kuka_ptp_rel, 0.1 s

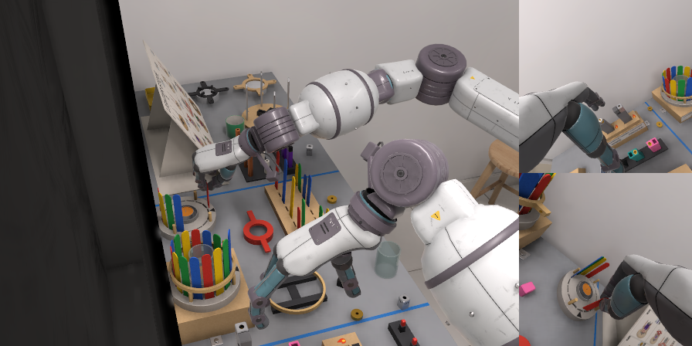R joints -26 115 58 83 56 -52 39, 899 -633 108, 15 -38 -91, 96 -16 23, 0, tips 21 48 152, 25 65 155, 9 55 78. L joints 138 16 -67 78 63 -99 55, 858 -54 331, 0 0 -100, -100 0 0, 119, tips 22 14 152, 30 -130 154, 6 -130 154. Torso joints 274. Base. Camera 1068 451 975, -21 -77 -61, -96 27 -1

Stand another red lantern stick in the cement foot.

R: PTP_REL {A1 -0.20, A2 -0.07, A3 -0.15, A4 0.11, A5 -0.30, A6 0.23, A7 0.36}
R: GRIP(0.1)
